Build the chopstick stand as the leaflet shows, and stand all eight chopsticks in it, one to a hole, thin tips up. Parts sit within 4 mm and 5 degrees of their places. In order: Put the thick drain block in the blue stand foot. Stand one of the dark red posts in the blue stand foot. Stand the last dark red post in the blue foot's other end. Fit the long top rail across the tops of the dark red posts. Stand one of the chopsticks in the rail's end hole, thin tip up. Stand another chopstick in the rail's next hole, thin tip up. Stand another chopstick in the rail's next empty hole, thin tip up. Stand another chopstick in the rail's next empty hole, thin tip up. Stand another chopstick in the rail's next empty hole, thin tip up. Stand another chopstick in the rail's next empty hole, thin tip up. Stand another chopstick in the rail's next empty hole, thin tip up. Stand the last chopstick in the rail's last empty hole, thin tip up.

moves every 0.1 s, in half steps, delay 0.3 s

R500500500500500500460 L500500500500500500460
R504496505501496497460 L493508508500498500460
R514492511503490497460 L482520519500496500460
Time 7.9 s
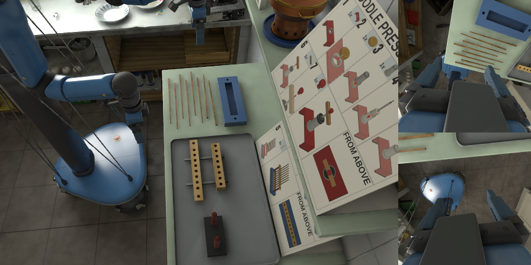C557 R444720394500600500520500402094e368679413 L495687481500600500520500402094e421652500

R524488520504484494500 L467536535500494500500
R535482528506478489460 L454552548501492497460
R542476534509472485500 L444564556501492497460
R543476536509470485500 L441566560501490497460
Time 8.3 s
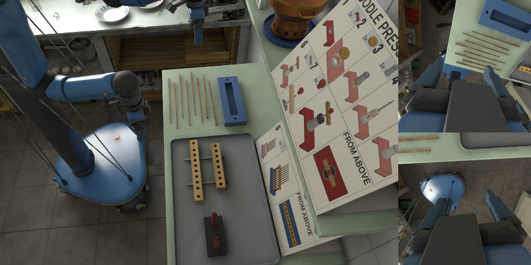C557 R445720395501600501523501403090e369679413 L494689483500600500521500402090e419654501

R545476537509470485500 L440562562501490497469
R547476536509470487500 L439558565502490499500
R545478537509470487500 L438550566502488499500
R545476537509470485500 L433542570501488497500
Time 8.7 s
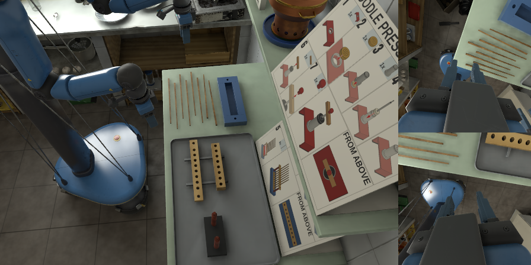C557 R455714403511599509545503411050e372680411 L481704497502600501529500404025e406666508

R543476536507472486500 L430534574501488497500
R539478533507472486500 L428526574502486499500
R532482527508476488500 L428520574502486499500
R523486521506484493500 L427518575503488497500
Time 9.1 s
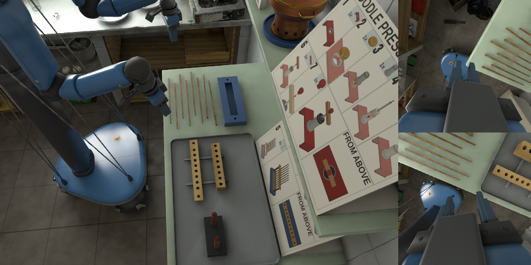C557 R465709411519597518564502424050e379680410 L466714512504600501537500407016e389675514

R514492511503492497500 L428518574503488497500
L428516574502486499500
L428516574502486499500
L431516571501488497500
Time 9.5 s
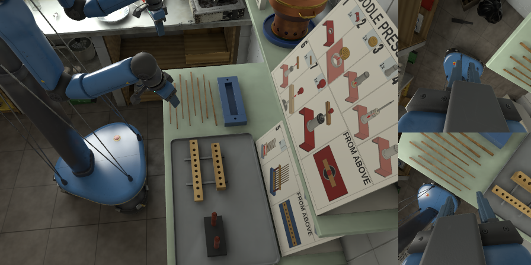C557 R472706417522594526576500435050e385680410 L450719529506600503546500411016e372679517

L443514559502490499500
L460510542502492499500
L479506523
L493502508
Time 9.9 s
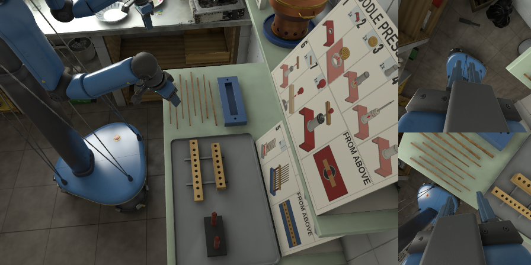C557 R472706417522594526576500435050e385680410 L435722544507600504554499416016e358680516

hold
hold
hold
B502497500
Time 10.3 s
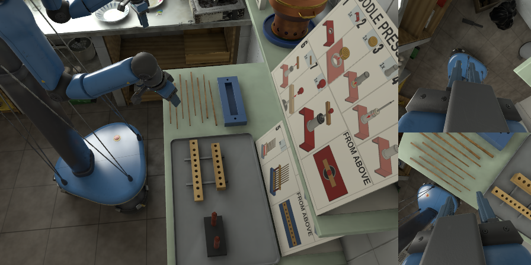C557 R472706417522594526576500435050e385680410 L430723549507600504556499417016e354680514

B506489501
B511477502
B517466503
L508498490503500501500 B522458504
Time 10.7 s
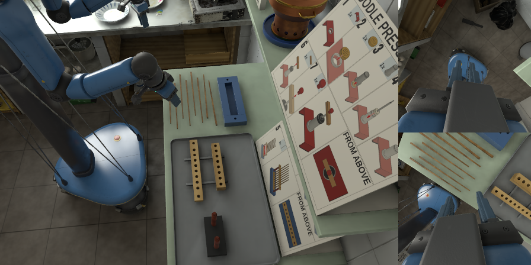C557 R472706417522594526576500435050e385680409 L431723549507600504556500417016e355680514

B525451504
L505500496 B527446504
B529445505
B529446505
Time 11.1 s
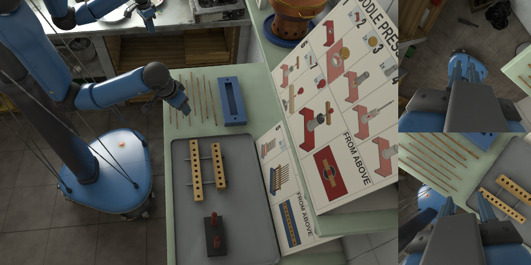C557 R484705404522594526576500436050e395680398 L441723535507600505557500418016e364680502

B527448505
R499498503 B524452505
B521459504
B517467503
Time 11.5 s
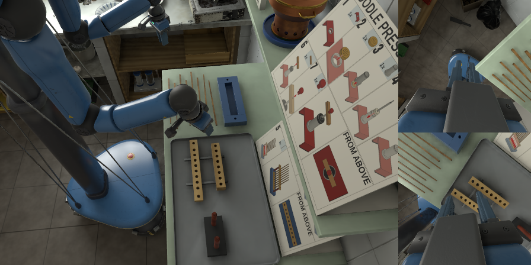C557 R502706384521594527577500437050e413680377 L458724515507600505558500419016e380680481

B511477502
B506488501
hold
hold
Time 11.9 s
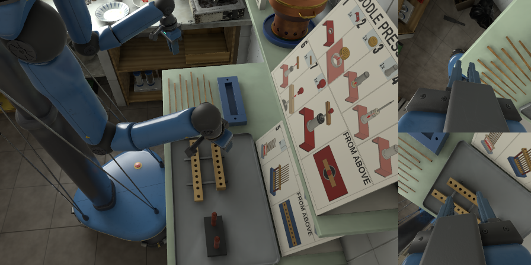C557 R516706370521594527578501438050e428680361 L470723500507600506559501420016e393680465

hold
hold
hold
hold
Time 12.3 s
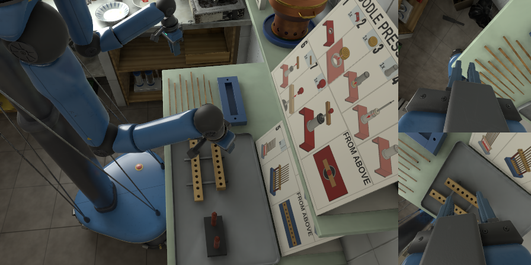C557 R516705370521594527578500438050e430680359 L470724500507600505559500420016e395680462

hold
hold
hold
hold
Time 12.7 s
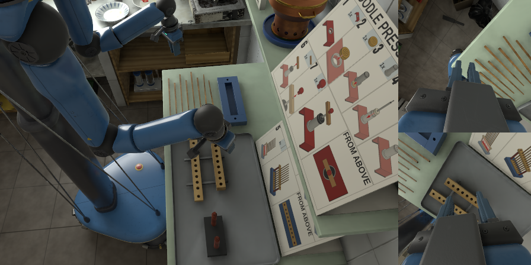C557 R517706369521594527578500438050e430680359 L470723499507600505559500420016e395680463

E509499
E532495
E563489
E589485
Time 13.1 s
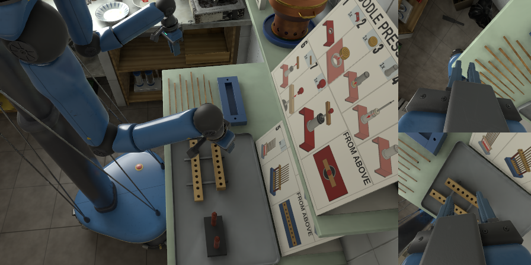C557 R516705370521594527578500438050e430680359 L470724500507600505559500420016e395680462

E597484
E584486
E554491
hold
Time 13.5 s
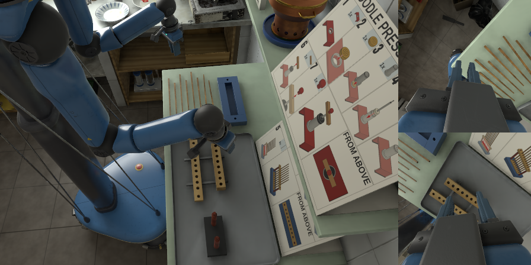C557 R517706369521594527578500438050e430680359 L470724499507600505559500420016e395680462

hold
hold
hold
hold
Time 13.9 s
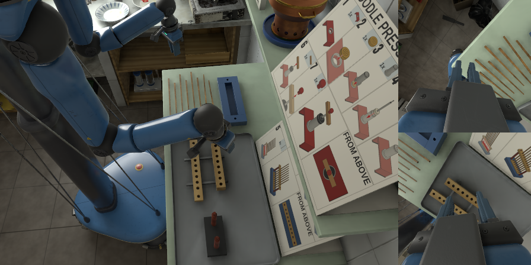C557 R516706369521594527578500438050e430680359 L470724500507600505559500420016e395680462

hold
R498504500498494502500
R498512498494488501500
R499520496492480501500
R497524494490474503500
R495528493487472504500
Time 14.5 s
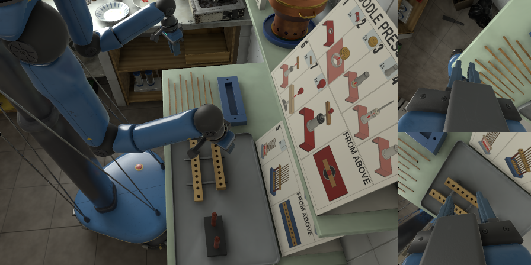C557 R516706369520594526579500439050e430680359 L470724500507600505559500420016e395680462

R495528493485472504500
R497528494485470504500
R497530492487470504500
R495530491487470504500
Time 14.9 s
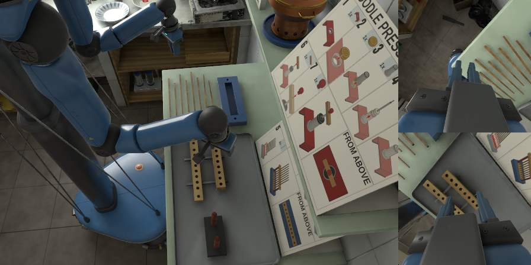C557 R516711368514597522589498454050e432680359 L470724500507600505559500420016e395680462

R495528491485470504500
R497528494485470504500
R497528494488470502500
R497526494488472502500
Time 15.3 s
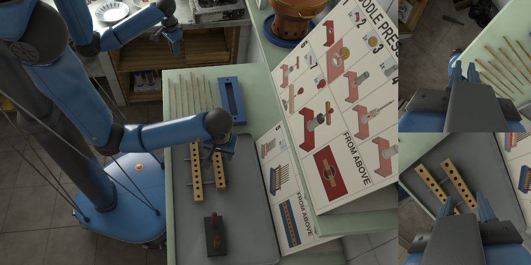C557 R515718366506599514597497476050e433680359 L470724500507600505559500420016e395680462

R497524492488474502500
R499518494492482503500
R498510498496488501500
R498504498
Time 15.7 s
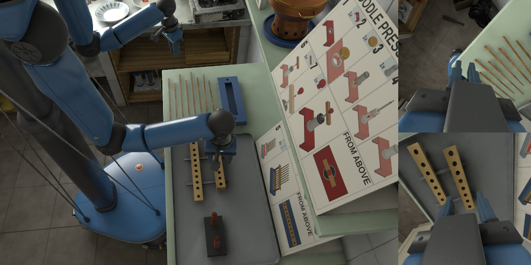C557 R514724365502600505600498499050e434679359 L470724500507600505559500420016e395680462

hold
R500500500
hold
R500502500
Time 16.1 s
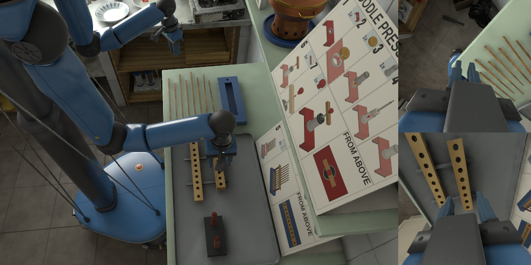C557 R514727364500600500600500510050e435679360 L470724500507600505559500420016e395680462

R500512500
R500526500
R500540500498500500500
R500546500
R500538500
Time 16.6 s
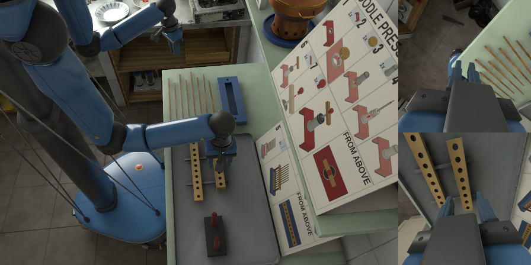C557 R514728364500600500600500510050e434679360 L470724500507600505559500420016e395680462

R500526500500502500500
R500514500
R500504500500500500500
hold
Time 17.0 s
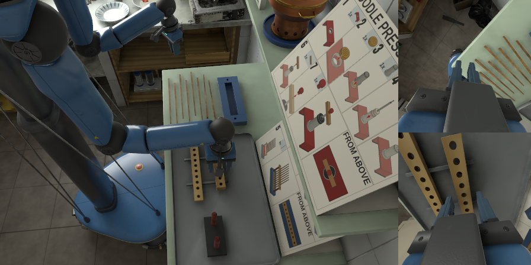C557 R514737364500600500600500510050e434679360 L470724500507600505559500420016e395680462

R500498500500500500460
R500498500500500500460
R500498500500500500460
hold
R500500500500500500460
R500500500500500500470
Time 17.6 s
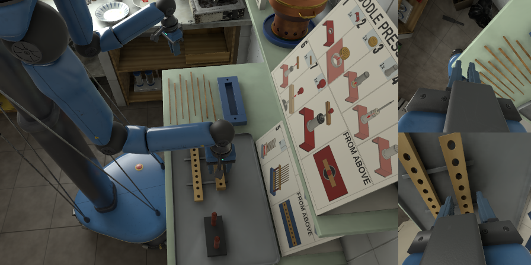C557 R514739364500600500600500509050e434679360 L470724500507600505559500420016e395680462

hold
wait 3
R500480502
R499460508
R503458539
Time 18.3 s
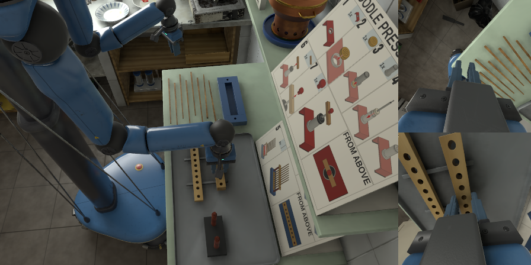C557 R514739364500600500600500509030e434679360 L470724500507600505559500420016e395680462

R506468573
R508482594
R509496604
R510502608
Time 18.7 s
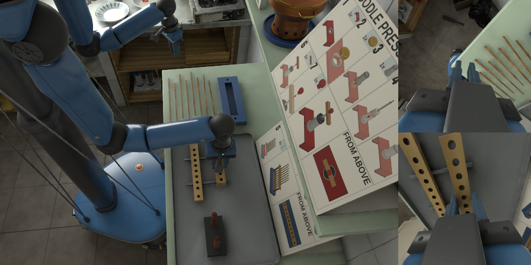C557 R514734366500600499600500509030e435679360 L470724500507600505559500420016e395680462

R510504606
R510504606
R510502606
R508502606
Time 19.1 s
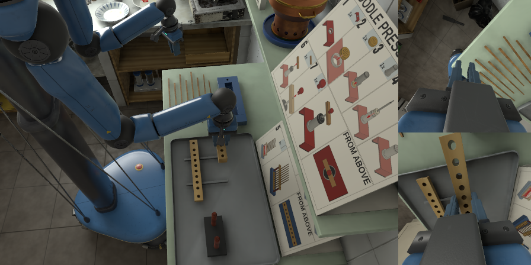C557 R516731387500600499600500509030e441678365 L470724500507600505559500420016e395680462

R508502606
R509502602
R510502592
R507502570
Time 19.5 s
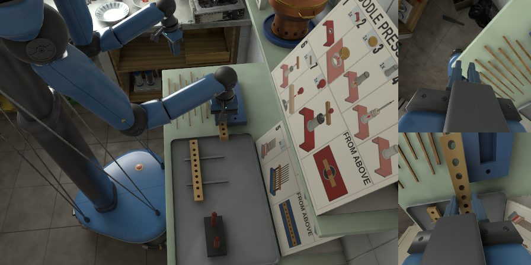C557 R518732410500600499600500509030e449675374 L470724500507600505559500420016e395680462

R502500545
R501498520
hold
hold
